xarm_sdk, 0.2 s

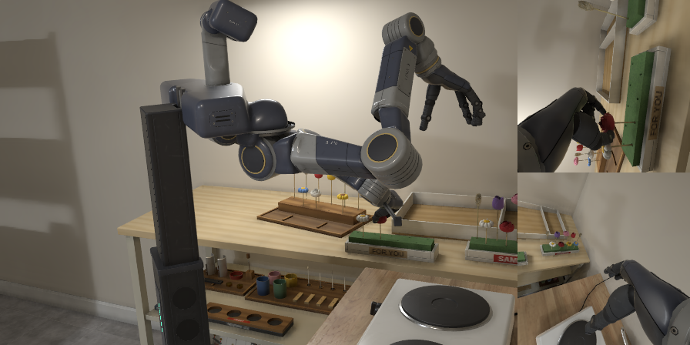R 486 -295 494, 1 1 -100, 100 -8 1, 96, tips 15 -12 123, 21 106 124, 4 106 125, -13 107 122, -28 104 102. L 552 131 125, -3 67 -74, -97 -19 -14, 22, tips 14 -21 124, 15 -70 125, 7 -45 63, -10 -43 56, -22 -41 51. Base. Camera -286 -1393 743, 27 93 -25, 95 -30 -7
right.set_servo_cartesian([486.1, -294.6, 494.3, 179.6, -0.6, 85.2])
right.set_gripper_position(850)
right.move_thumb(15.0, -12.0, 123.1)
right.move_index(21.1, 105.6, 124.2)
right.move_middle(4.0, 106.3, 125.3)
right.move_ring(-12.5, 106.7, 121.6)
right.move_little(-28.1, 104.4, 102.2)
left.set_servo_cartesian([552.3, 130.9, 125.1, -169.3, 40.9, -71.6])
left.set_gripper_position(195)
left.move_thumb(14.1, -20.6, 124.1)
left.move_index(15.0, -70.1, 125.1)
left.move_middle(6.5, -45.1, 63.1)
left.move_ring(-10.3, -43.2, 55.9)
left.move_little(-21.9, -41.4, 50.6)
base.move(0.0, 0.0, 0.0)

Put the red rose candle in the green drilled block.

right.set_servo_cartesian([485.9, -294.5, 494.4, 179.5, -0.5, 85.2])
left.set_servo_cartesian([552.5, 130.7, 117.3, -169.5, 41.0, -71.8])
left.set_gripper_position(70)
left.move_thumb(14.6, -21.6, 124.1)
left.move_index(15.0, -69.1, 125.1)
left.move_middle(6.6, -44.9, 63.3)
left.move_ring(-10.5, -43.4, 55.8)
left.move_little(-21.3, -41.0, 51.0)
